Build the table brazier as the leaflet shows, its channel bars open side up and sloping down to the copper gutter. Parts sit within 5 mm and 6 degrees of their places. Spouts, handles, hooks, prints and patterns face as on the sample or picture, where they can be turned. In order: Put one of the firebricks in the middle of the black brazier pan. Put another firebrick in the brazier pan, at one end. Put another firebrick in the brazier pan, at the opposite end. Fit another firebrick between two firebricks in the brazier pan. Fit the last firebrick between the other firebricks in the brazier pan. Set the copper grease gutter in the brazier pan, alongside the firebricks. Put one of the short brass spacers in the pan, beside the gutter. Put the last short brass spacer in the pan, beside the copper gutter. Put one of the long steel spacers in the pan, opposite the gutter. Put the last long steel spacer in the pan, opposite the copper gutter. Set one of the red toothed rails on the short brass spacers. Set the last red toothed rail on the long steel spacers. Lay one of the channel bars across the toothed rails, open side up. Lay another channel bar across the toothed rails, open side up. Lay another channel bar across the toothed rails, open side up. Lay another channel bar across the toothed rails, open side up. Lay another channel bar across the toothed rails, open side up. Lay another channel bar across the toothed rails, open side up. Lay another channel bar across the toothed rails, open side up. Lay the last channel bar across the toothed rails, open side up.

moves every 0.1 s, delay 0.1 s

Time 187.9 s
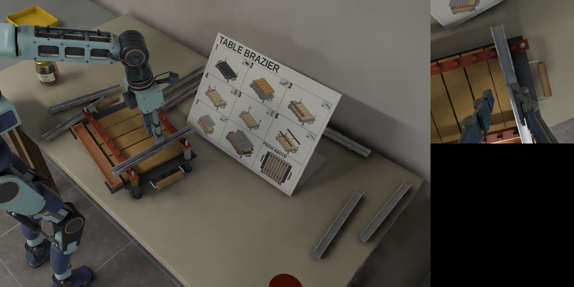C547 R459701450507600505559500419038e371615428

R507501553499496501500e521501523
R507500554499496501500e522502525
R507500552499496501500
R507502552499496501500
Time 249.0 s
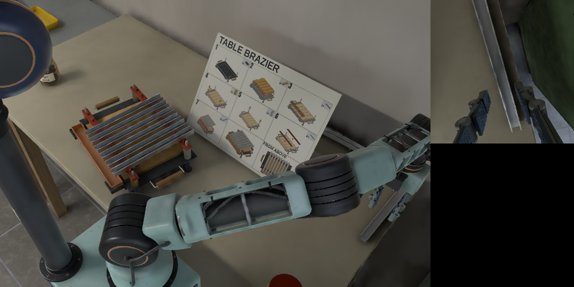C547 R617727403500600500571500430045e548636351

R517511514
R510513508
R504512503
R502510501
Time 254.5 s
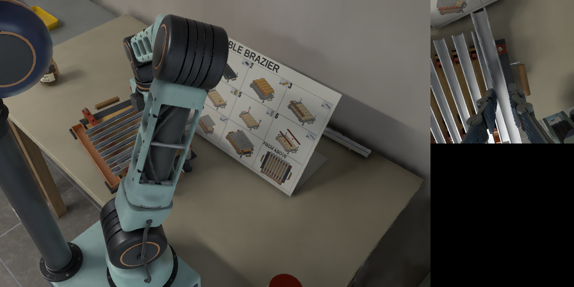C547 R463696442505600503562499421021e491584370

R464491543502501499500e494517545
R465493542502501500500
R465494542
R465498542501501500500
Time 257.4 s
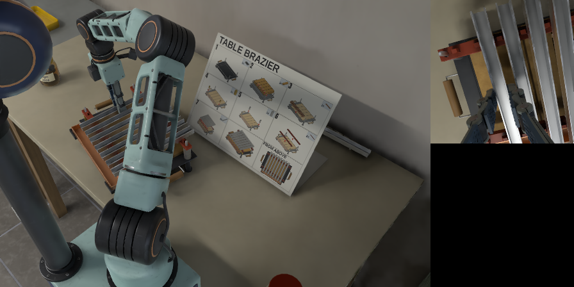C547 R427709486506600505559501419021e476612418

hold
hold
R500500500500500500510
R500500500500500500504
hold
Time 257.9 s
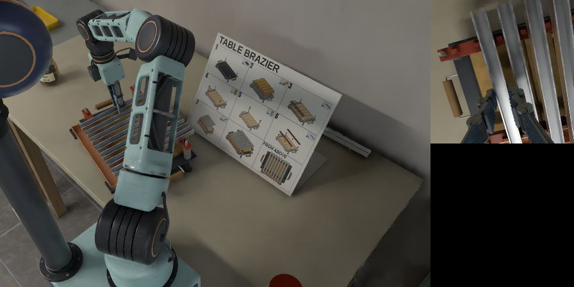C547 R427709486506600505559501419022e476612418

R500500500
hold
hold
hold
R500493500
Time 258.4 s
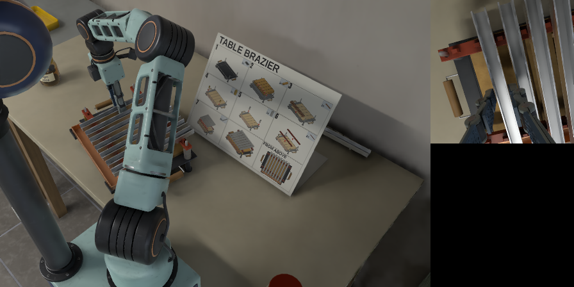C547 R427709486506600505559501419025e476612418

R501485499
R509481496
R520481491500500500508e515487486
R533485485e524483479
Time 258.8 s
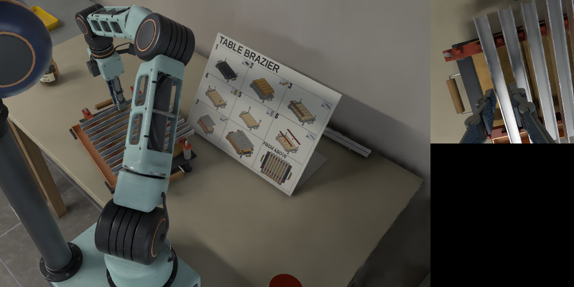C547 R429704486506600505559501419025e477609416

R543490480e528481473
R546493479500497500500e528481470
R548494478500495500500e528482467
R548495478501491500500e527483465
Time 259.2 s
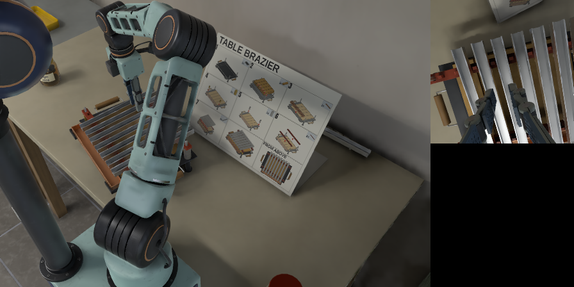C547 R446699478506600506560501420025e488601405

R548496478501488500500e525485463
R547496478501486499500e523488463
R547496478502485499500e522490462
R548496478502485499500e521491460
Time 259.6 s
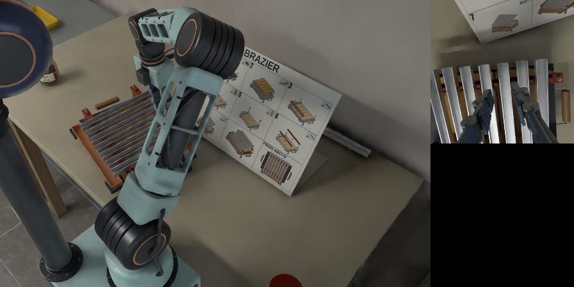C547 R466697468505599510573503431033e499594388

R549496477502485498500e520494460
R549496478502484498500
R548497479502484498500
R548497478502485498500e520503462
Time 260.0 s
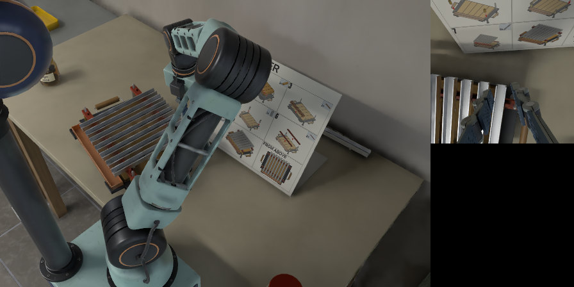C547 R488695458504599515587504451033e508591370

R549498477502485498500e523508461
R549499477502485498500e523511461
R549499478503484497500e522514462
R548500478503484497500e521516462
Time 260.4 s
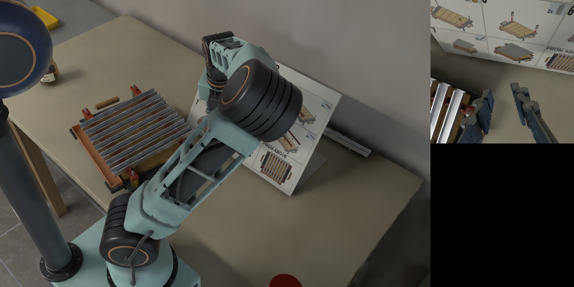C547 R509694448503598519596503472033e517594353

R547501477502485497500e519519463
R547502478502485497500e518522465
R548503478503485496500e517523466
R548504477503485496500e516525466
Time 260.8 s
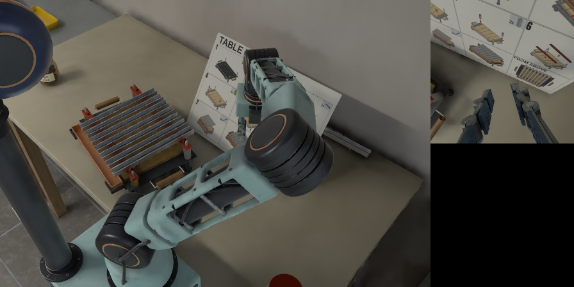C547 R529694437502597524600499495033e526603336

R548506477503485496500
R546508478503485496500
R547510479503485495500
R549512483503485495500e514531481
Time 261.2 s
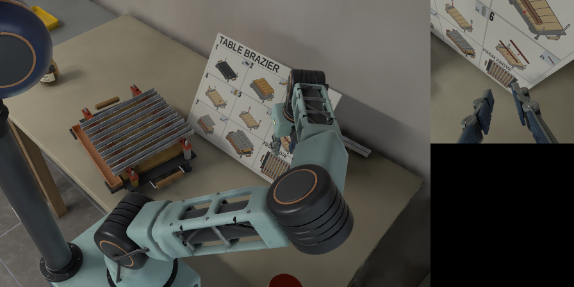C547 R550696427501596530598493518033e533615322

R549515489503485495500e517535489
R548518499503485495500
R547519509503485494500
R544520520503485494500
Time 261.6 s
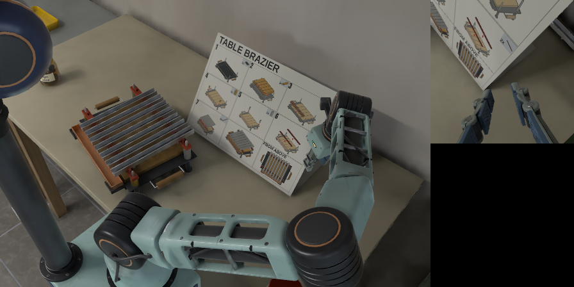C547 R571703422500594534591486539033e540630317

R539520529504485494500
R533520536504486494500e518530534
R530519540504486493500e516530538
R528519544504487493500e512526542
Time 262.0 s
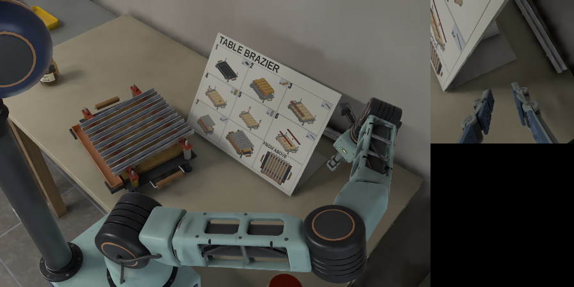C547 R589712432498592539578477558033e548643329

R526518545504488493500e509524546
R524518547503490494500e505525550
R523517547502493495500
R521515545502496497500
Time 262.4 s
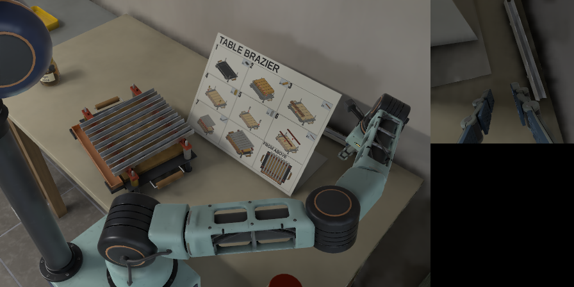C547 R601720450498590543564469570033e552655349

R518512542
R512509533
R507504523
R503500512
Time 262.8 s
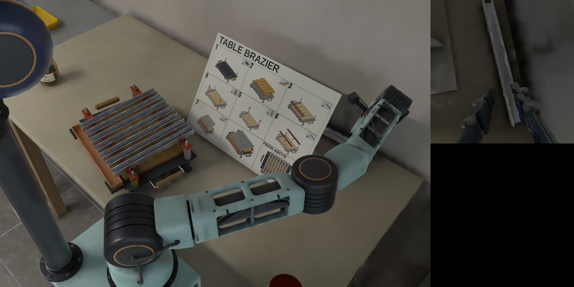C547 R609727466497590543561467572033e549662373

R501499505
hold
hold
hold
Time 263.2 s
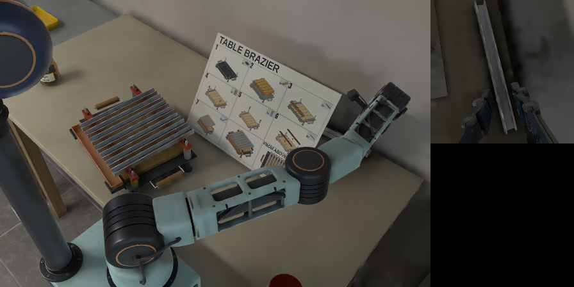C547 R610727469498590544561466572033e548663378

hold
R495502504
R490505508
R489510511500501500500
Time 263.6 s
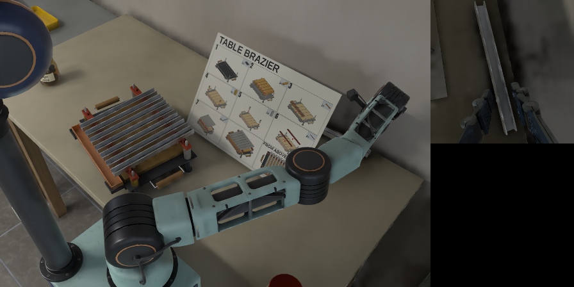C547 R609727470499590544561466572033e548663377

R492514511
R496514509
R499510506
R499504503
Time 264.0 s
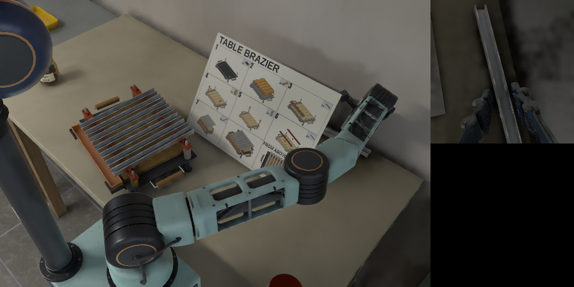C547 R605733475499590544562466571033e547665379

R500501500
hold
R501500500500500499477
hold
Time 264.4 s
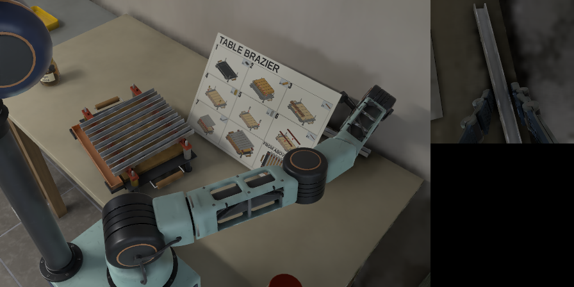C547 R605734475499590544562466571033e547665380

hold
R500500500
hold
hold
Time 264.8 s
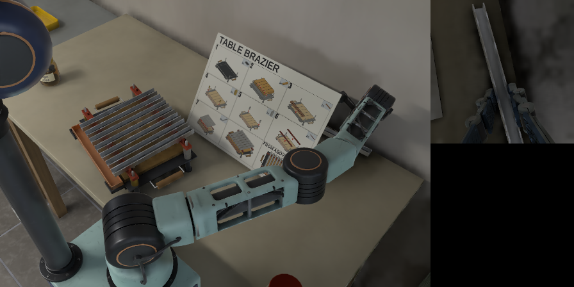C547 R605733475500590544561466571023e547665379

hold
R500496500
R500490498
R501483493
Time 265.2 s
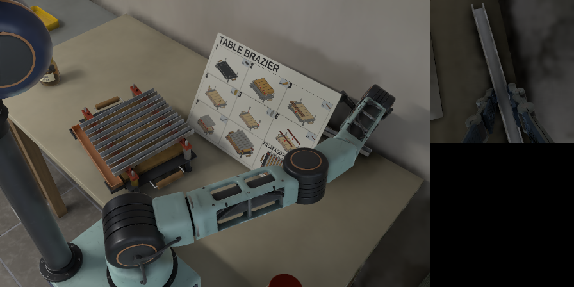C547 R605733475500590544561466571022e547665379

R502479486e506491483
R503480479
R503483477
R502488481
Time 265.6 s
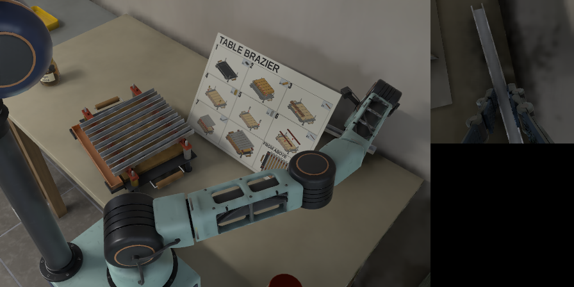C547 R606725470500590544561465571021e550660372

R501493487500500501500
R501497494
hold
hold
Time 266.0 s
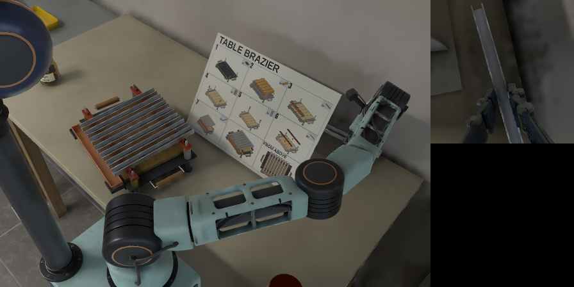C547 R607722464499590544562466571021e551658366

hold
R503495493
R506490485501501500500
R509479477501504501500
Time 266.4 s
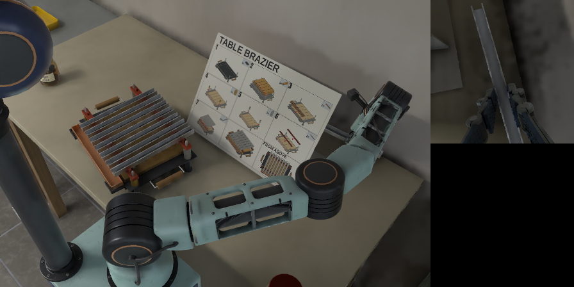C547 R608721462500590544562466571021e551658365

R509468474501507502500
R507457476501511503500e500479479
R504452482501514504500e498477484
R501449489501516505500e495472489
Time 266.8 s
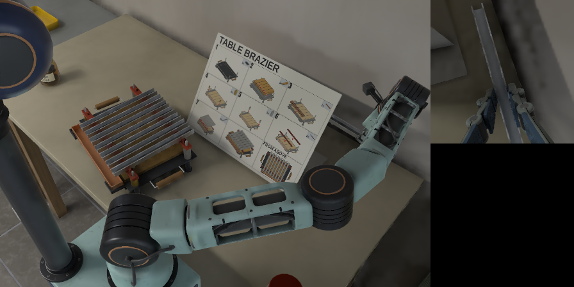C547 R611706451503589545572467561021e551651355

R498447493501518504500e493468492
R495449496500518504500e490470495
R492447497501518504500
R485449497501518504500
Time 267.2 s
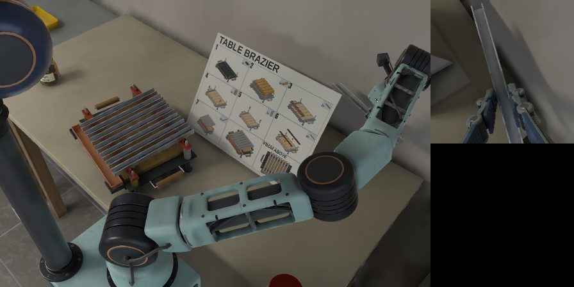C547 R610683449510589544587471539021e548637351

R479452495501518504500
R472456493501518504500e483467485
R466459492501518504500e481466483
R461464491501518504500e477465482
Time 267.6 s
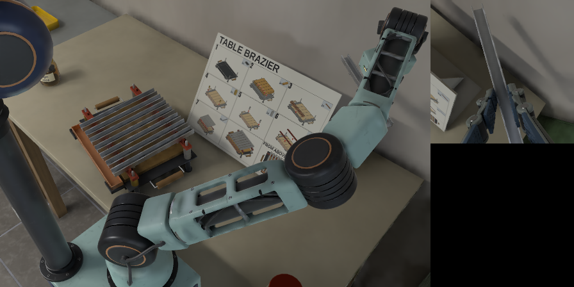C547 R599662446517589542596475513021e542622347

R457469491501518504500e474466483
R454475491500518503500e472467484
R451480492500517503500e469467487
R449486495501518504500e467468491
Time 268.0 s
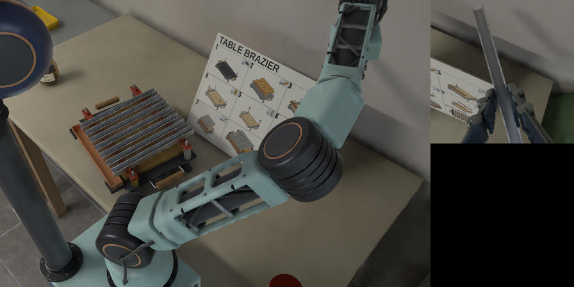C547 R580650443525589537597479486021e530606339

R447492498501518504500e465470496
R447497502500518504500e465473503
R447502504500518504500e466476508
R447505507500518503500e466477512
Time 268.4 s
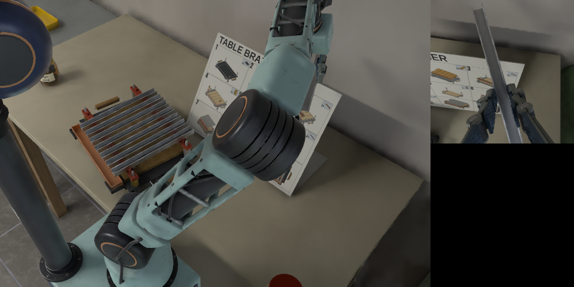C547 R560647443530590532591483462021e514593337

R446507509500518503500e465479517
R447509511500518503500e465482521
R450511512500518502500e466485524
R450512513501518502500e467488526
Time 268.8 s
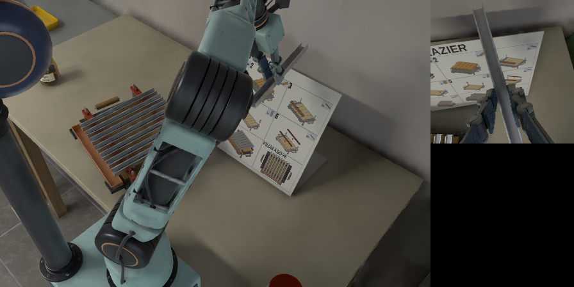C547 R534651447534592521576487436021e498583344

R450513514501518502500e472492527
R450514514500515502500e482496527
R451515514500511502500e493500525
R450517515501506501500e500504524
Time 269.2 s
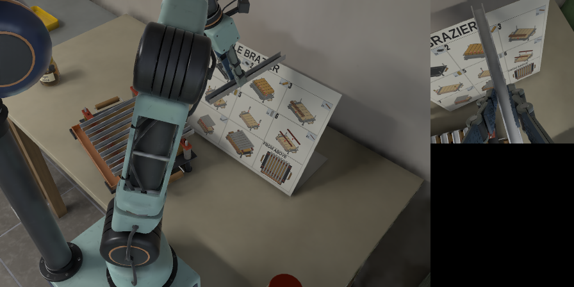C547 R512657454536592513558488419021e487580356

R450518516501502501500
R452518516
R451519516
R452519516500500500500
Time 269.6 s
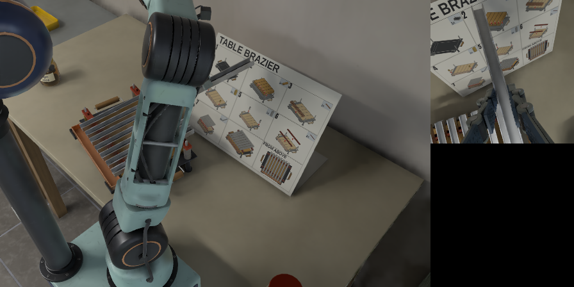C547 R493664460536593512555489417021e487582368

R452519516e501513537
R452520517e499515539
R453520516e493516538
R452520516e488517538
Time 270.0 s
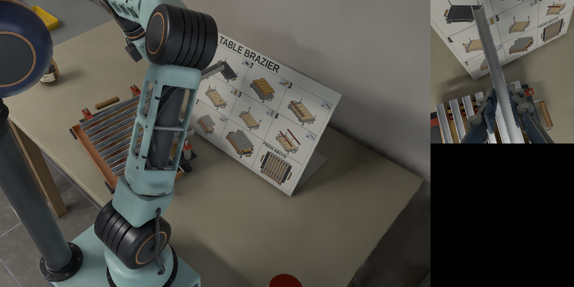C547 R470674468536593511554489417021e487587384

R452520517e484519537
R451520517e480520537
R453519516e477521534
R453519516501499500500e474522532
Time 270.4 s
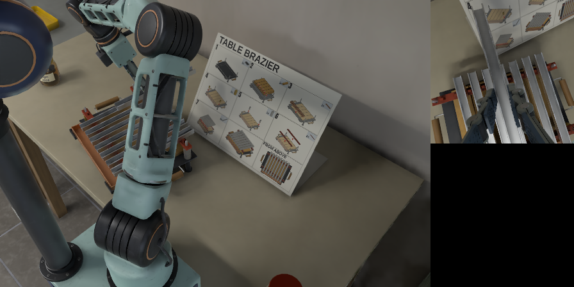C547 R449683476536593511554489417021e480596401

R453519516e471524530
R452520516e468526528
R453520516e466527525
R456521515e466527522
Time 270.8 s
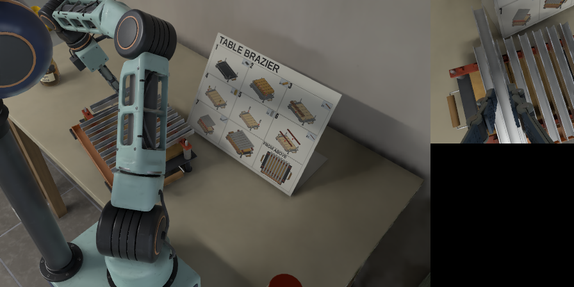C547 R428692483536593511554489417021e468607415

R462521513
R475519508
R487515504
R496507502
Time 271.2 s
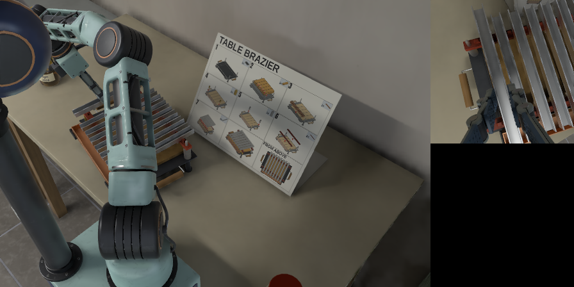C547 R414701488536592511555489417021e454618423

hold
hold
hold
R500500500
R500502500
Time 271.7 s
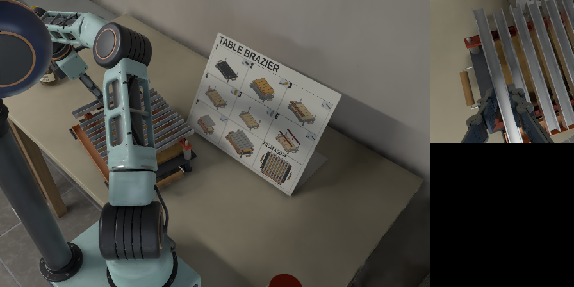C547 R414702488536593512555489417021e453619424

R500504500
R500504500
R500504500501500500500
R500504500
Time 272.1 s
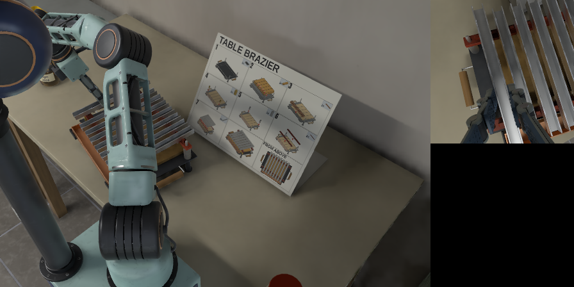C547 R414704488536593512555489417021e453620424

R500504500
R500504500
R500504500
R500504499
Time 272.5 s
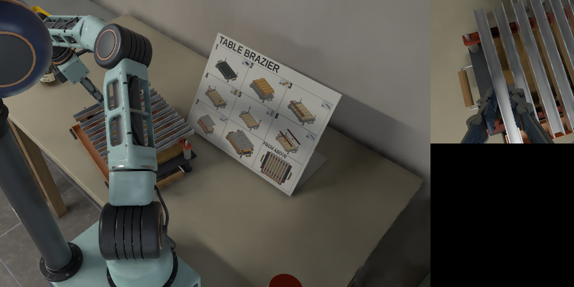C547 R414705488536593512555490417021e453620424

R500505499
R500505500
R500504500
R500502500
